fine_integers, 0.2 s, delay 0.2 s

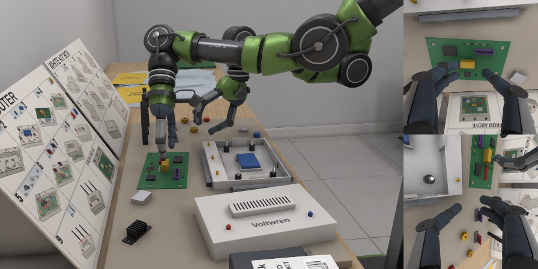R 531 -133 81, 65 20 -73, 74 9 67, 33, tips 0 -25 145, 12 24 147, -12 24 146. L 644 -4 77, 0 -1 -100, 16 99 -1, 43, tips 0 31 146, 12 -29 147, -12 -29 146. Base. Camera 643 804 435, -10 -92 -38, -99 11 -1
53066,-13254,8135,16876,19905,8614,3262,0,-2531,14523,1152,2447,14682,-1152,2434,14644,64362,-370,7719,-2470,-31286,141,4277,0,3059,14600,1151,-2928,14652,-1151,-2926,14630,0,0,0

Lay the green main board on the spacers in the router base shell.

54731,-20543,8170,23945,13324,8580,3281,0,-2513,14548,1152,2442,14672,-1152,2445,14638,64587,-1459,6934,-1830,-31379,276,4255,0,3053,14604,1151,-2910,14645,-1152,-2904,14630,4,11,-1
